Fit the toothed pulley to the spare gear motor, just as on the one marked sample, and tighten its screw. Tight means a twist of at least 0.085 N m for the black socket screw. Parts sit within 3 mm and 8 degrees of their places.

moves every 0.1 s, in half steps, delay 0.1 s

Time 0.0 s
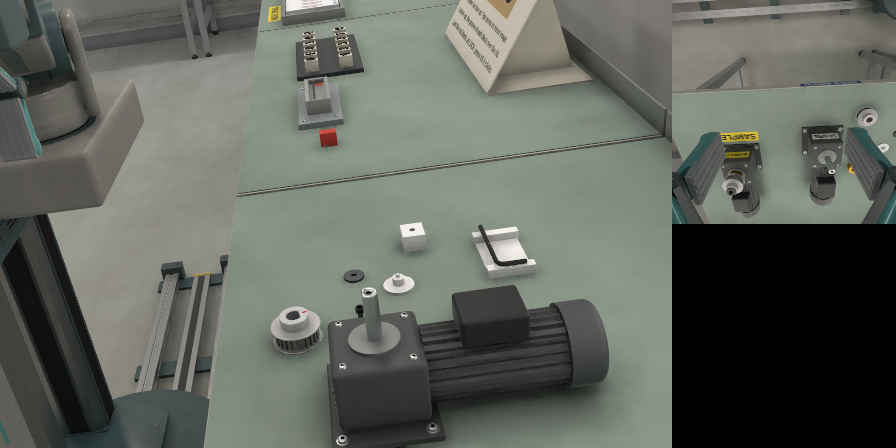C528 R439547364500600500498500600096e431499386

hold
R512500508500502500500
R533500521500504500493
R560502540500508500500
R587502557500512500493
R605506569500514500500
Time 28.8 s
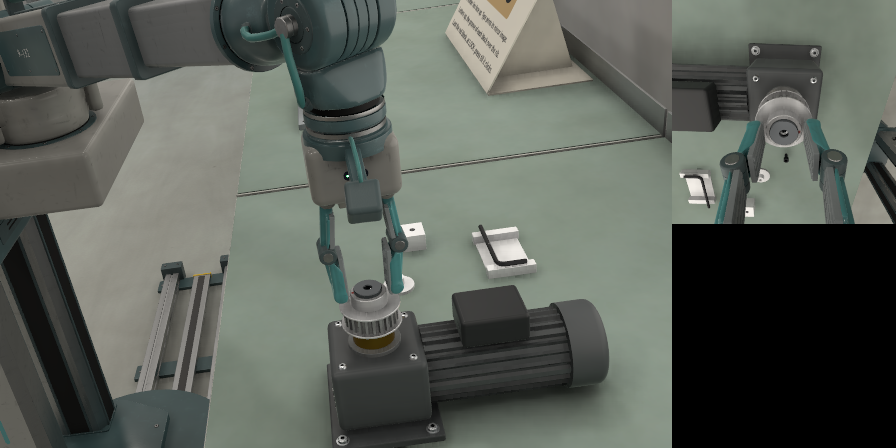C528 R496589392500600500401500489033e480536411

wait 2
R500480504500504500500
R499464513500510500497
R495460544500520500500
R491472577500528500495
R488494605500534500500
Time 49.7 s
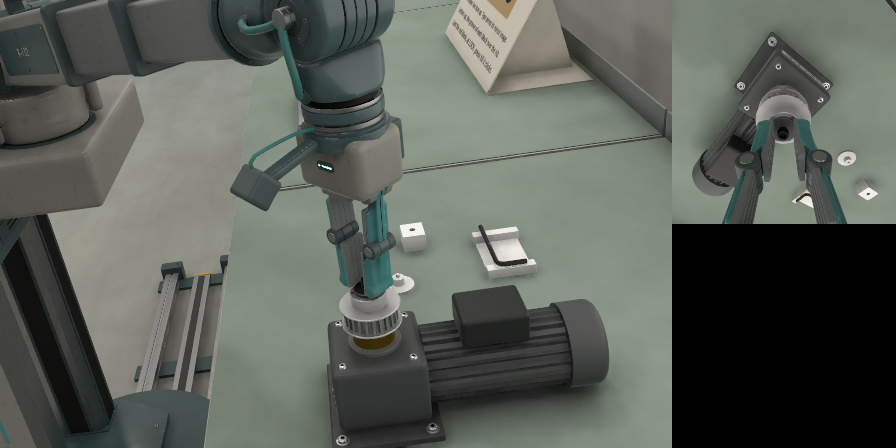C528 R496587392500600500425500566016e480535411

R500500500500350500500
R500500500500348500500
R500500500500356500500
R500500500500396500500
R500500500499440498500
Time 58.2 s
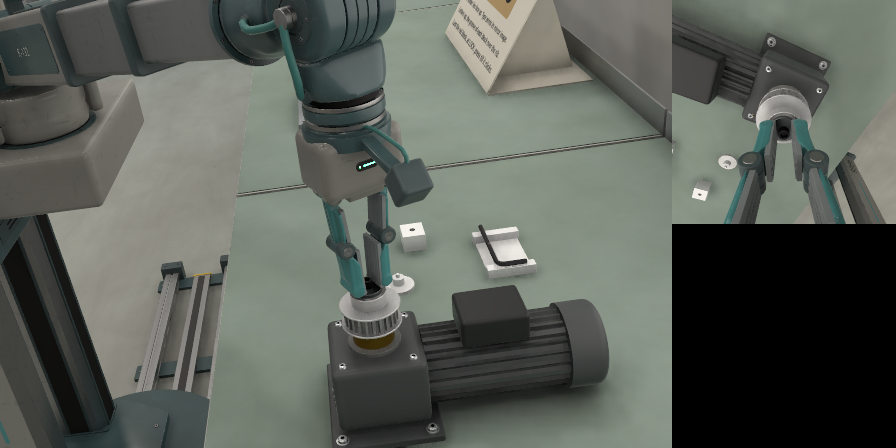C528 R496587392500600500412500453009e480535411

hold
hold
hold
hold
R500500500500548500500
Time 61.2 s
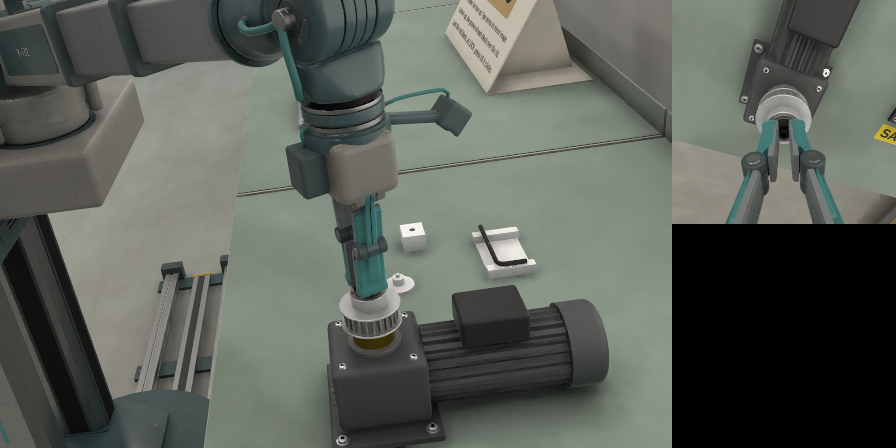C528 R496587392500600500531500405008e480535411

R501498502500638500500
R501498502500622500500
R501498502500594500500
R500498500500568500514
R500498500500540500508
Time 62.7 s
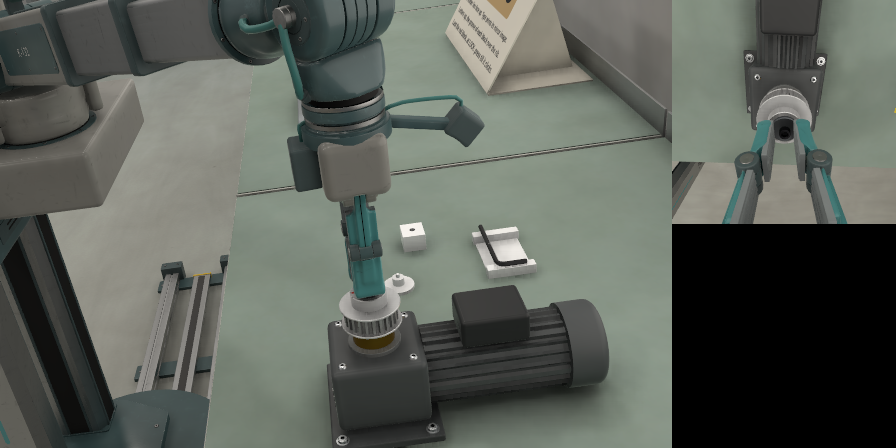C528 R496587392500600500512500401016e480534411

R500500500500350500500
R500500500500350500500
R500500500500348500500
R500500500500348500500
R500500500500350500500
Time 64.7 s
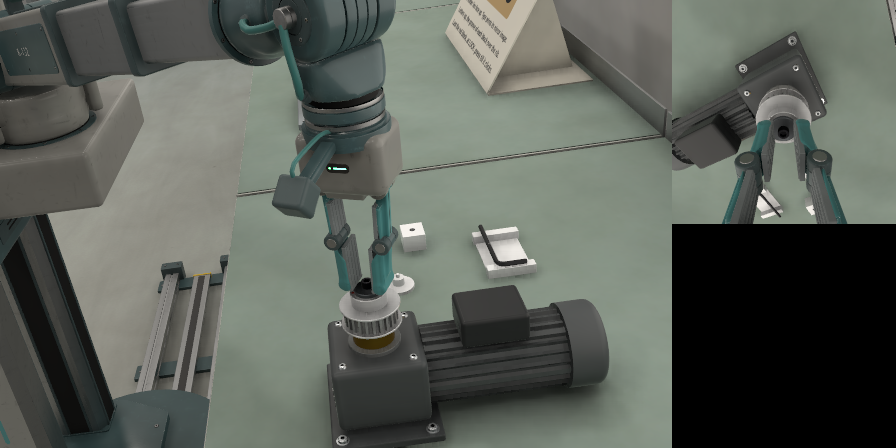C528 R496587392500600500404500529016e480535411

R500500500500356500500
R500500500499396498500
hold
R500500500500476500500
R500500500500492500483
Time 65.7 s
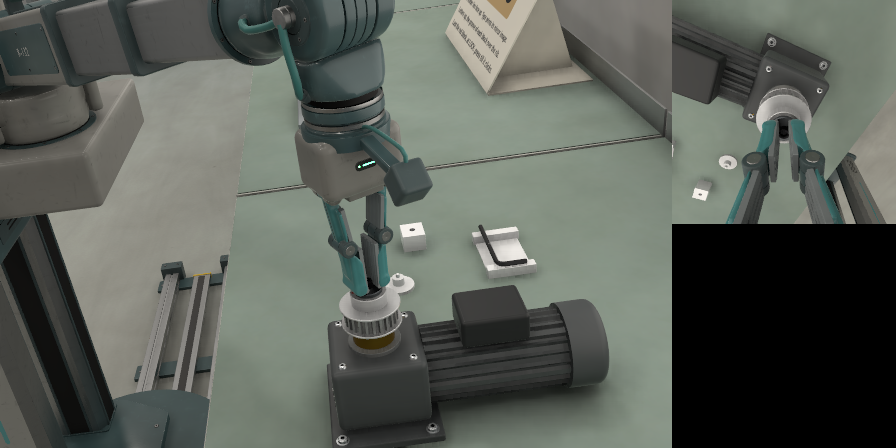C528 R496587392500600500411500453008e480534411

hold
hold
R500500500500546500500
R500500500500594500500
R500500500500630500500
R500500500500644500500
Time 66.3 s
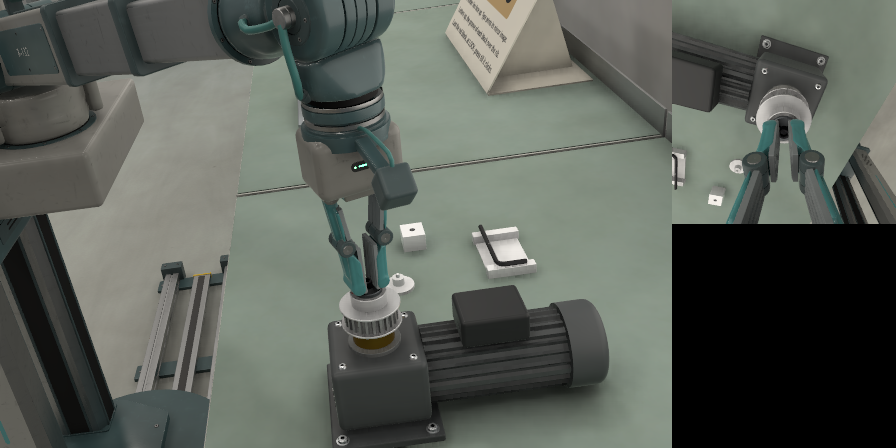C528 R496587392500600500404500472007e480534411

R500500500500648500500
R500500500500650500500
R500500500500650500500
R498500501500650500500
R498500501500650500500
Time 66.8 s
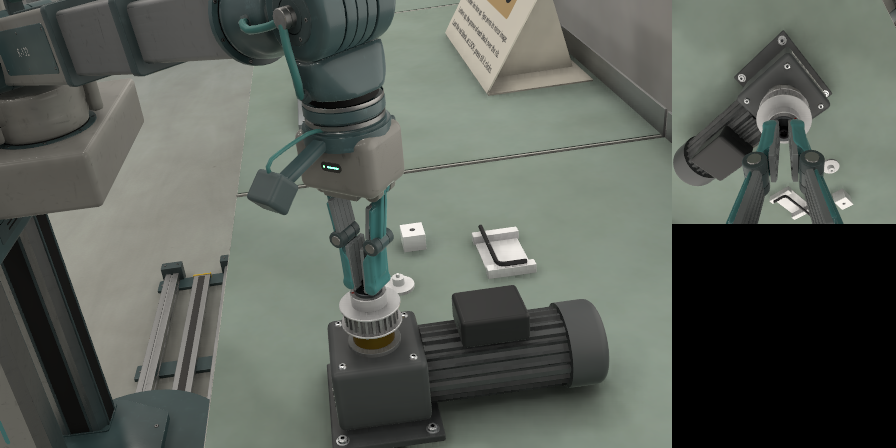C528 R496587392500600500426500567007e480535411

R498500501500652500500
R498500501502652499500
R498500501502652499500
R498500501502650499500
R498500501500650500500
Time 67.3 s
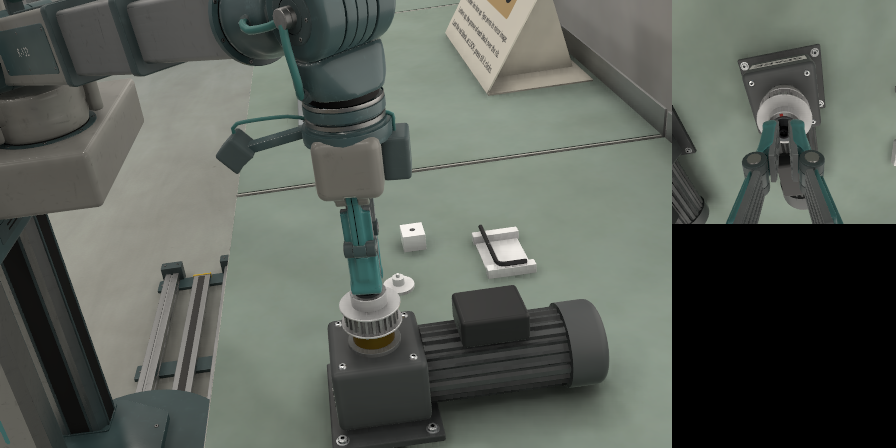C528 R496587392500600500521500598007e480535411

R498500501500650500500
R499500503500650500500
R499500503502650499500
R499500503502650499500
R499500503502652499500
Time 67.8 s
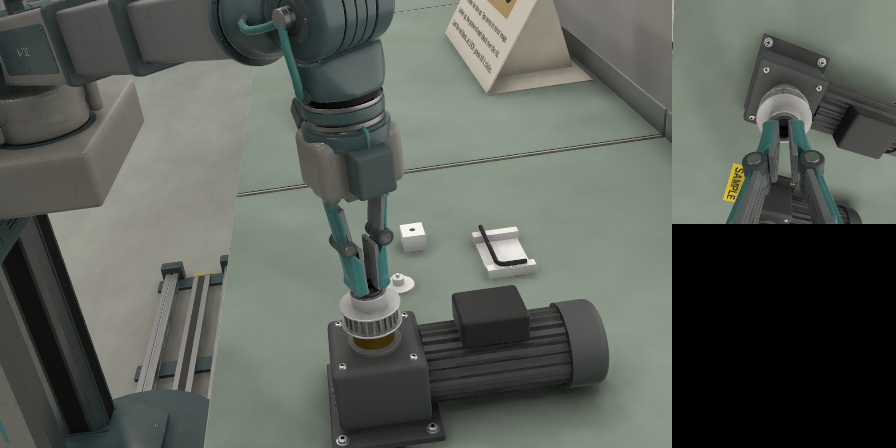C528 R496587392500600500595500531007e480535411

R499500503502652499500
R499500503502650499500
R499500503502650499500
R501500502502650499500
R501500502503650501500
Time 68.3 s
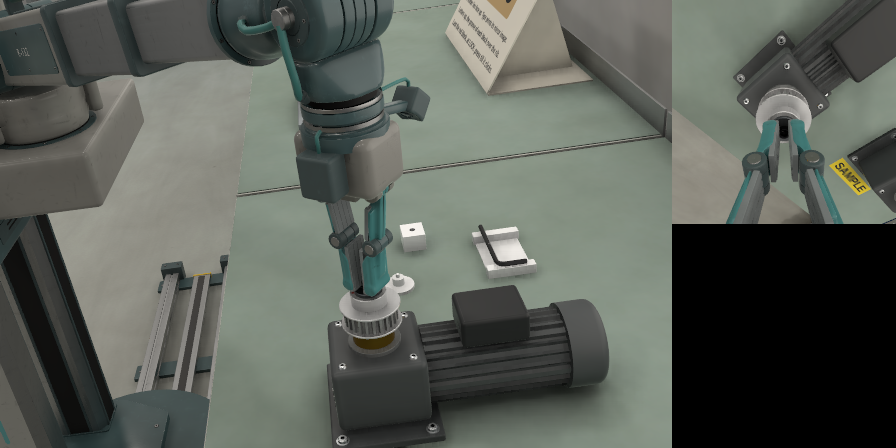C528 R496587392500600500574499433007e480535411

R501500502503650501500
R501500502500648500500
R501500502500638500500
R501500502500622500500
R501500502500594500500
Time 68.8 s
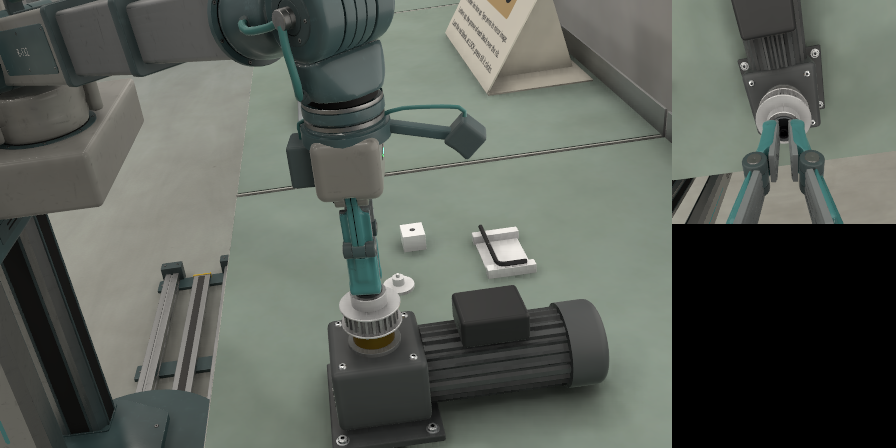C528 R496587392500600500481500402007e480535411

R500500500500568500514
R500498500500542500509
hold
hold
hold
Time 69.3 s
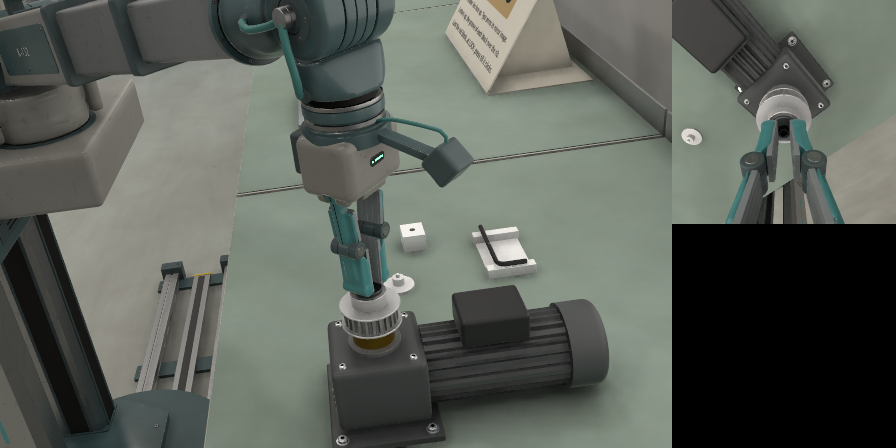C528 R496587392500600500438500421015e480534411

hold
R500500500500492500500
R500500500500454500500
R500500500500408500500
R500500500500374500500
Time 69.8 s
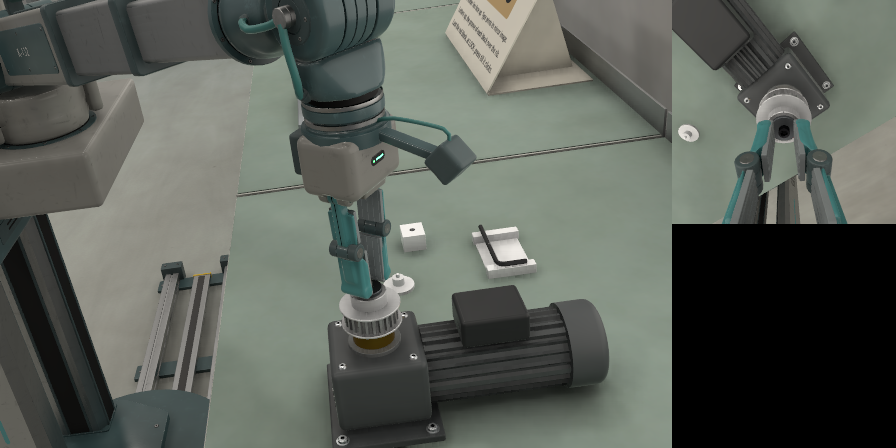C528 R496587392500600500448500415016e480534411

R500500500500360500500
R500500500500354500500
R500500500500352500500
R500500500500350500500
R500500500500350500500
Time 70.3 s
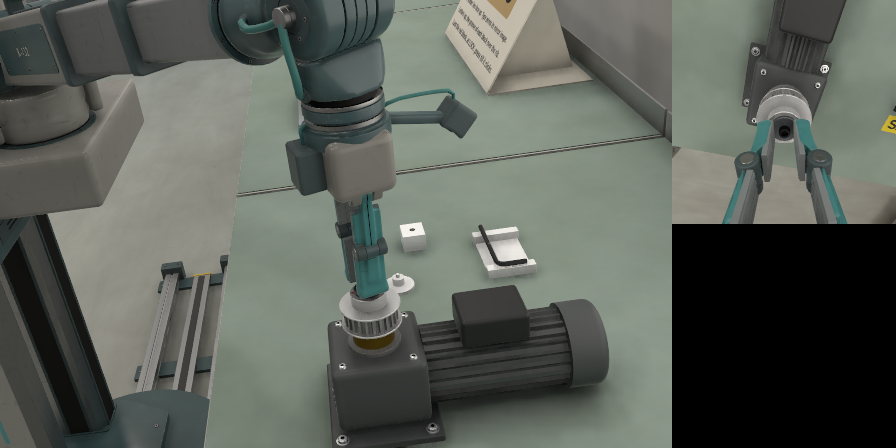C528 R496587392500600500541500409016e480534411

R500500500500352500500
R500500500500352500500
R500500500500352500500
R500500500500350500500
R500500500500350500500
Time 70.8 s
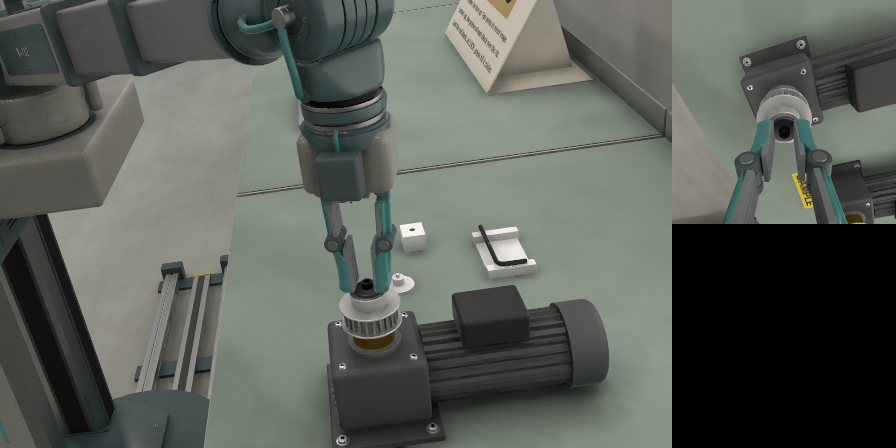C528 R496587392500600500599500489016e480534411

R500500500500350500500
R500500500500352500500
R500500500500352500500
R500500500500352500500
R500500500500350500500
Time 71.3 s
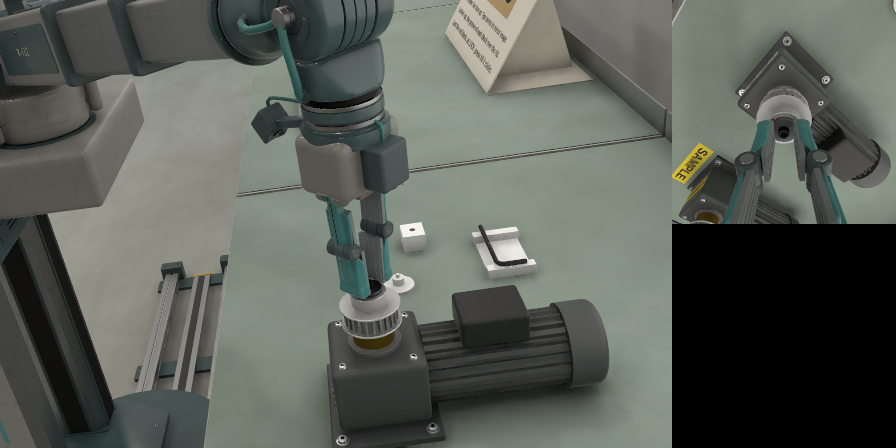C528 R496587392500600500568500573016e480534411

R500500500500350500500
R500502500500350500500
R500502500500352500500
R500500500500352500500
R500500500499352498500
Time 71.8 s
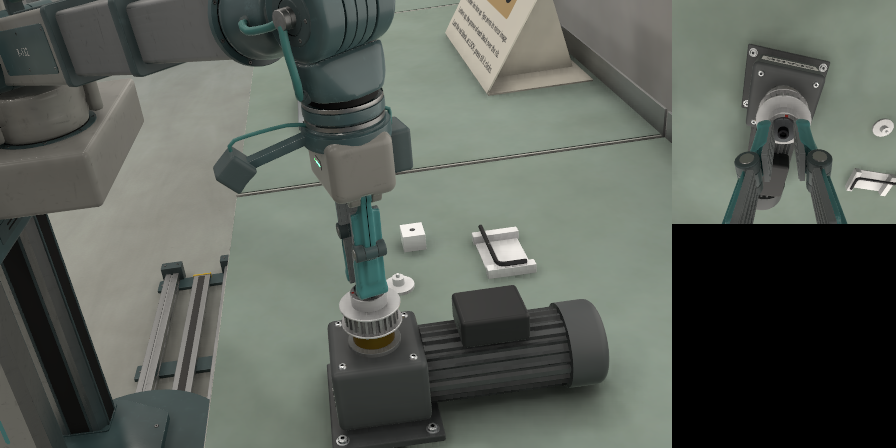C528 R496587392500600501462499592016e480535411

R500500500499358498500
R500500500499396498500
hold
R500500500500476500500
R500500500500492500483
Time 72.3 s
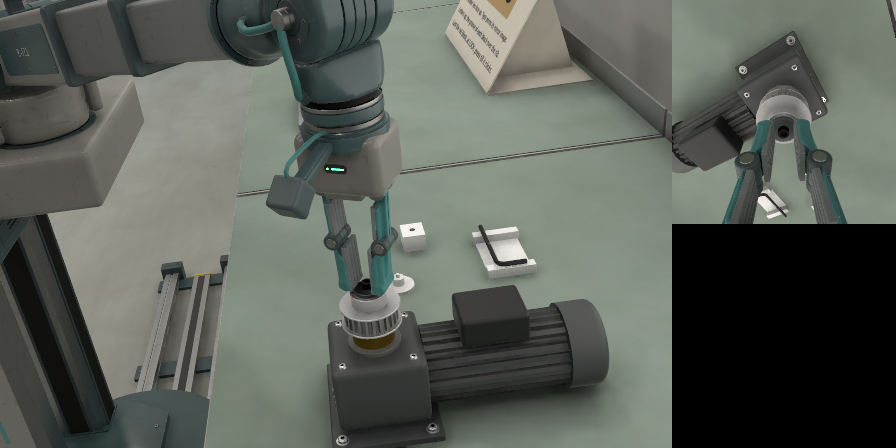C528 R496587392500600500409500542016e480535411

hold
hold
hold
hold
hold
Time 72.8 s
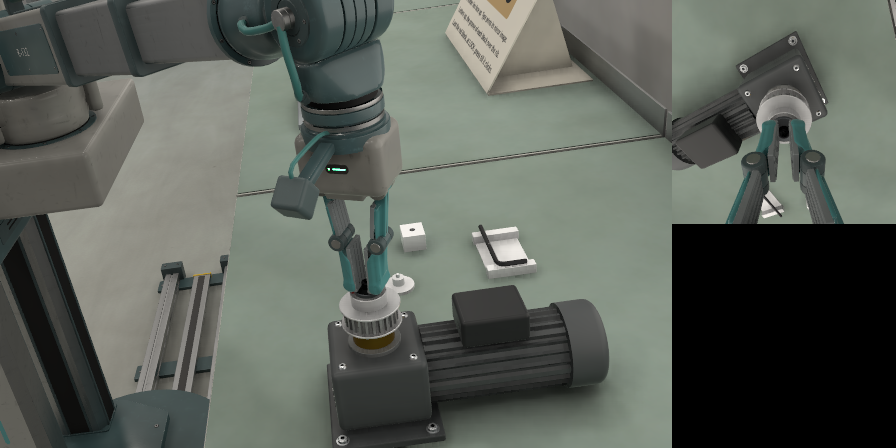C528 R496587392501600500408500540008e480535411

hold
hold
R500500500500544500500
R500500500500588500500
R498500501501622502500
R498500501501636502500
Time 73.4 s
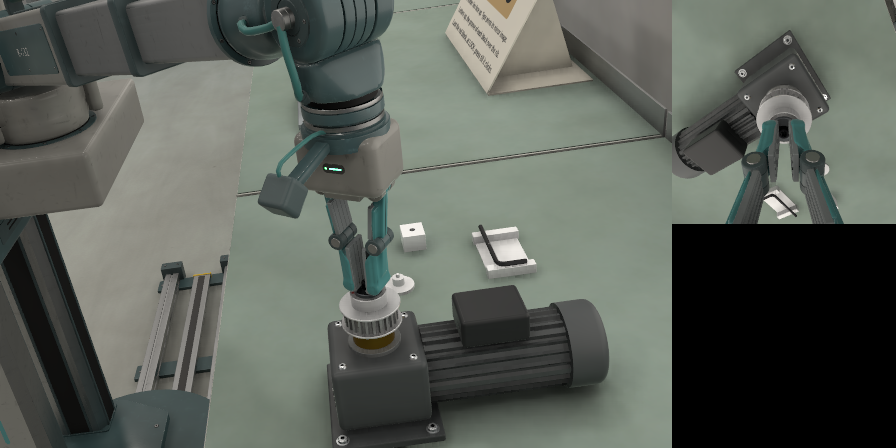C528 R496587392501600500417500556008e480535411

R498500501501640502500
R498500501500642500500
R498500501500642500500
R498500501500642500500
R498500501500642500500
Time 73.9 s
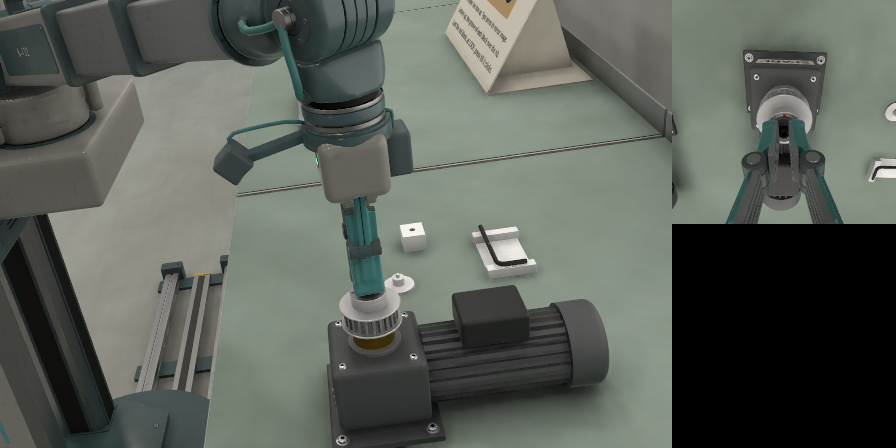C528 R496587392500600500499500600008e480535411

R498498501500642500500
R498498501502642499500
R498498501502640499500
R499498503502632499500
R499498503502618499500
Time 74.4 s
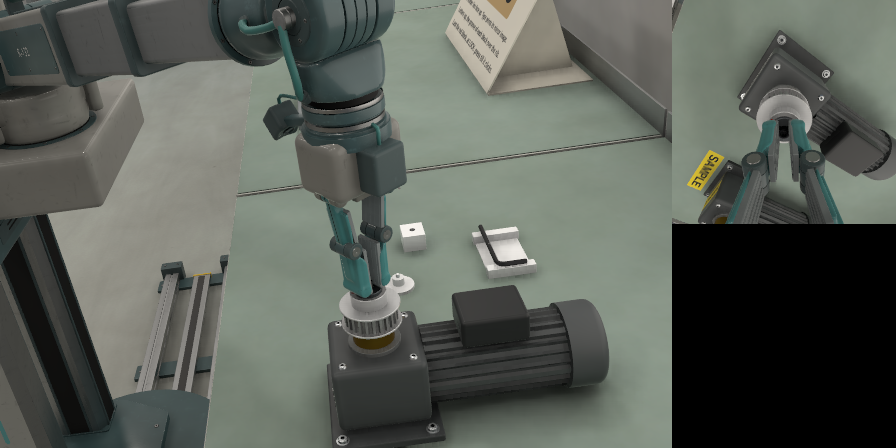C528 R496587392500600500582500557008e480535411

R499498503500594500500
R499498503500570500500
R499498503500542500500
hold
hold
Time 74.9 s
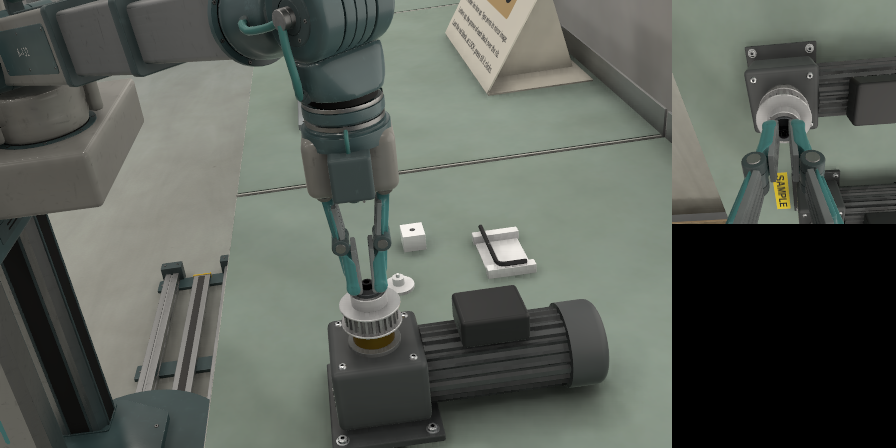C528 R496587392500600499600500497008e480535411

hold
hold
R499498503502540499500
R499498503502580499500
R499498503502612499500
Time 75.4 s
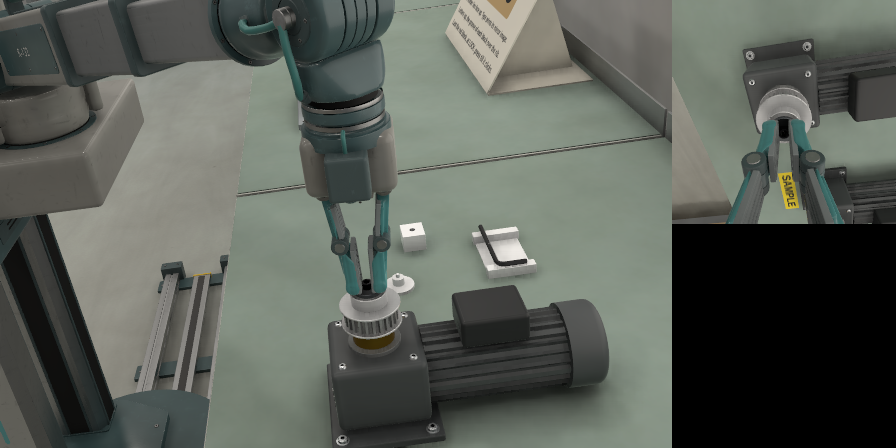C528 R496587392500600499599500490008e480535411

R499498503502622499500
R501498502502620499500
R500498500500612500500
R498500501501592502500
R498500501501568502500
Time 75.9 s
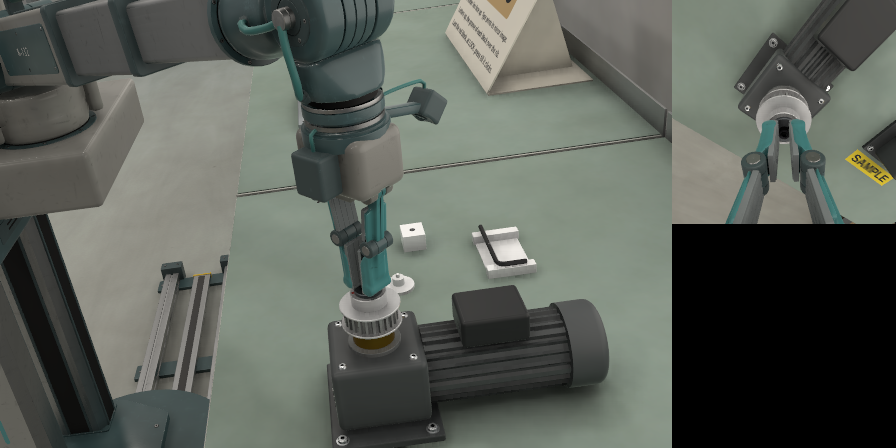C528 R496587392500600500563500423008e480535411

R498500501500542500500
hold
R498500501500508500500
hold
hold
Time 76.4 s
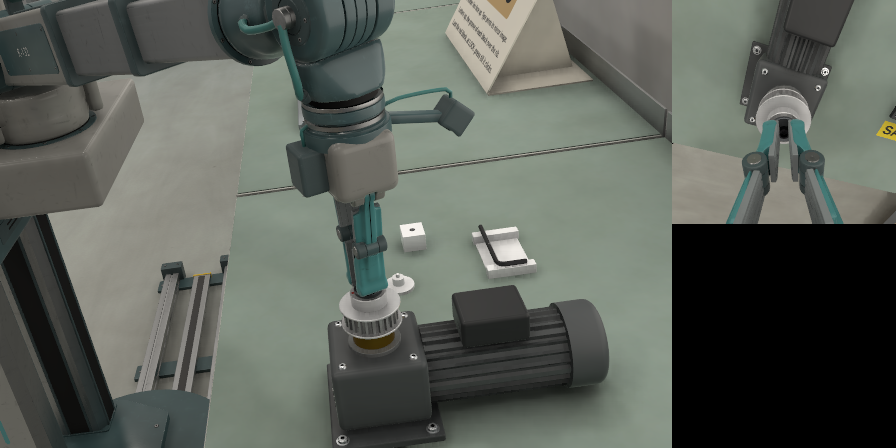C528 R496587392500600500537500407007e480535411

R498500501500524500500
R498500501500548500500
R498500501500568500500
R498500501500572500500
R498500501503554501500
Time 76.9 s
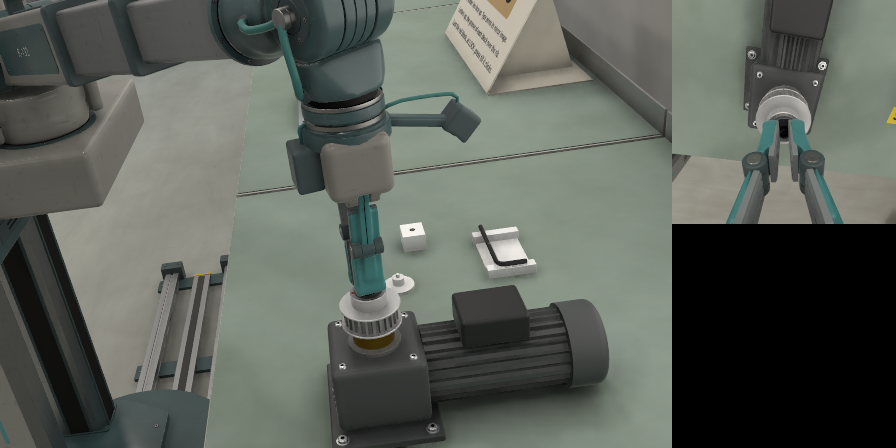C528 R496587392500600500518500402007e480535411

R498500501503532501500
hold
R498500501500506500500
hold
hold
